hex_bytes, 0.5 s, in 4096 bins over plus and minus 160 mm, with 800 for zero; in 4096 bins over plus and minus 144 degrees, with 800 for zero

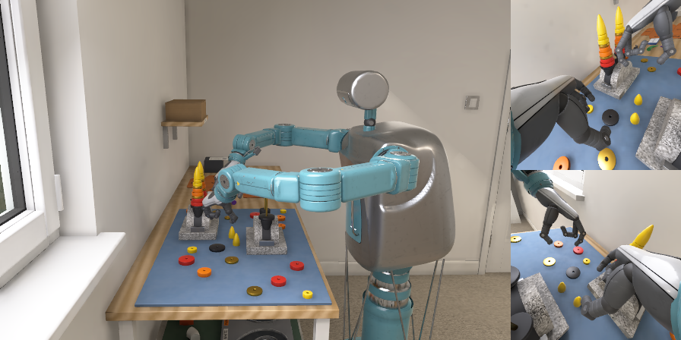R -85 423 1349, 20 91 -35, -88 0 -48, 39, tips 15 10 116, 15 84 116, 6 44 74. L -101 445 1195, 21 90 37, 89 -1 -46, 39, tips 15 -9 116, 15 -84 116, 6 -43 74. Base. Camera 573, 0 23 97, 100 -1 0

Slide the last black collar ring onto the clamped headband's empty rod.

99EB52C3684080E77796880080080080080080080080080E39D56289E800800800964800800800800800800800800800800800800
